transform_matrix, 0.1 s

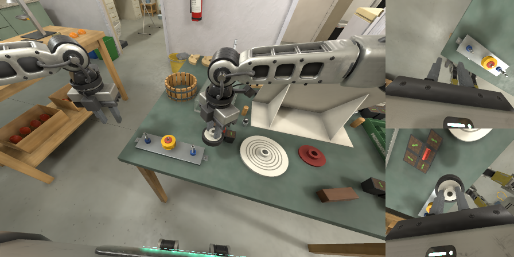R 403 -38 160, -1 -1 -100, -81 -58 1, 27. L 419 301 171, 0 0 -100, 13 -99 0, 38. Base. Camera 116 6 513, 64 5 -77, 8 -100 0
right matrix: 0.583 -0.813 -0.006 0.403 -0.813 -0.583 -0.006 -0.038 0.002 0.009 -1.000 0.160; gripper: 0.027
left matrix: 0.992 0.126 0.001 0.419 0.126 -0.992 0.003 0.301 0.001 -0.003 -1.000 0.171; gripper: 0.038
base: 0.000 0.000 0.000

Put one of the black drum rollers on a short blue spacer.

right matrix: 0.584 -0.812 -0.003 0.402 -0.812 -0.584 -0.002 0.011 0.000 0.004 -1.000 0.153; gripper: 0.000
left matrix: 0.992 0.126 0.001 0.419 0.126 -0.992 0.002 0.301 0.001 -0.002 -1.000 0.171
